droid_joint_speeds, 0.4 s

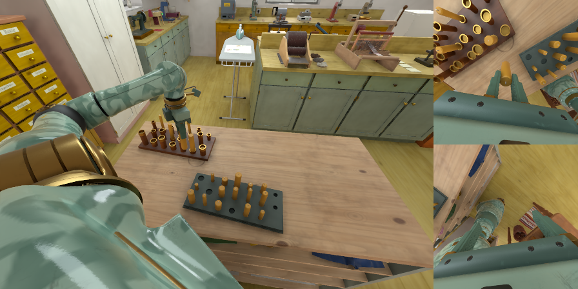R joints 142 74 -119 125 -110 121 -172, 329 -336 369, 0 1 -100, 0 -100 -1, 110. L joints -3 73 12 109 119 -124 44, 342 496 200, 0 -1 -100, -24 -97 1, 22. Torso joints 433. Base. Camera 95 58 614, 50 51 -70, 71 -70 0

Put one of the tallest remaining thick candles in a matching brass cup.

[0.01, 0.00, 0.00, 0.00, 0.00, 0.01, 0.00, 0.00, 0.43, -0.13, -0.09, -0.89, -0.17, -0.15, -0.75, 1.00, -0.003, 0.000, 0.000, 0.000]
